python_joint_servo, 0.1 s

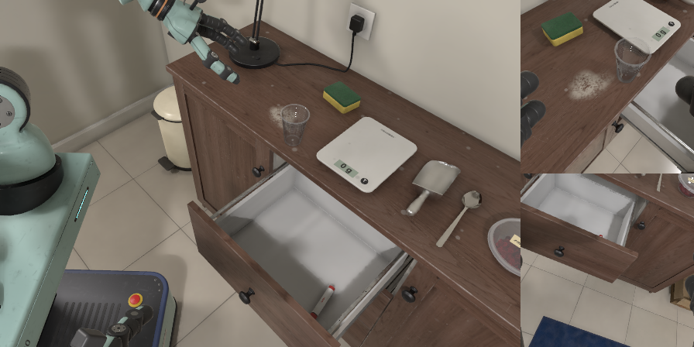R joints 10 -2 -9 134 48 43 -59, 504 -222 442, 54 60 -59, 83 -50 25, 152, tips 0 -92 177, 15 90 178, -15 90 178. L joints 28 -7 -4 136 83 19 -34, 518 427 431, 78 -6 -63, 0 -100 10, 127, tips 0 76 177, 15 -73 178, -15 -73 178. Torso joints 429. Camera 600 -370 967, -2 64 -77, 100 3 0
right.servo_j([0.181, -0.036, -0.154, 2.342, 0.840, 0.742, -1.023])
right.gripper.move(0.152)
right.move_thumb(0.000, -0.092, 0.177)
right.move_index(0.015, 0.090, 0.178)
right.move_middle(-0.015, 0.090, 0.178)
left.servo_j([0.491, -0.127, -0.074, 2.375, 1.442, 0.324, -0.590])
left.gripper.move(0.127)
left.move_thumb(0.000, 0.076, 0.177)
left.move_index(0.015, -0.073, 0.178)
left.move_middle(-0.015, -0.073, 0.178)
torso.move(0.429)

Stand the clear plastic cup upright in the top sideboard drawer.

right.servo_j([0.222, -0.025, -0.198, 2.293, 0.759, 0.831, -1.047])
left.servo_j([0.438, -0.057, 0.017, 2.345, 1.688, 0.113, -0.611])
left.gripper.move(0.112)
left.move_thumb(0.000, 0.070, 0.177)
left.move_index(0.015, -0.062, 0.178)
left.move_middle(-0.015, -0.062, 0.178)
